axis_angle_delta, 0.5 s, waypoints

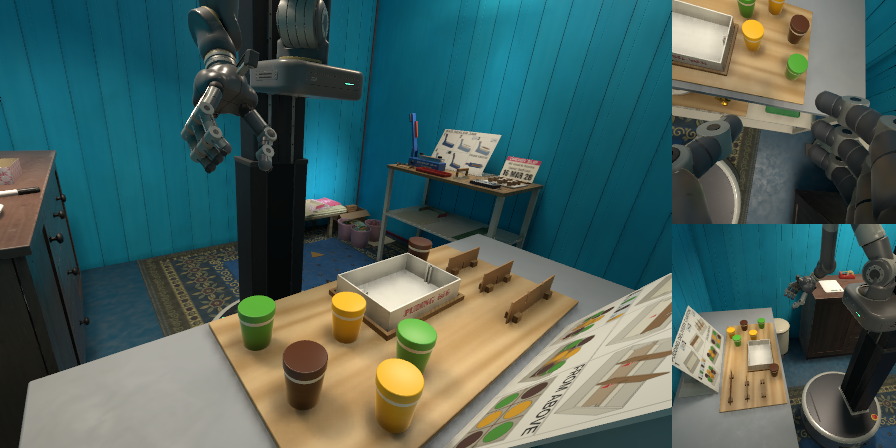R 345 -323 251, 62 -13 -77, 4 -98 20, 69, tips 0 -54 176, 30 38 178, 0 38 178, -30 38 178. Base. Camera 880 -559 341, -70 63 -34, 65 76 8

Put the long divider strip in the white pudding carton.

position: 10.1 7.5 -2.7; rotation: 0.02 0.32 0.95 14.2; gripper: 3.2; thumb: 0.0 2.2 0.0; index: 0.0 -1.6 0.0; middle: 0.0 -1.6 0.0; ring: 0.0 -1.6 0.0
base: 0.0 0.0 0.0
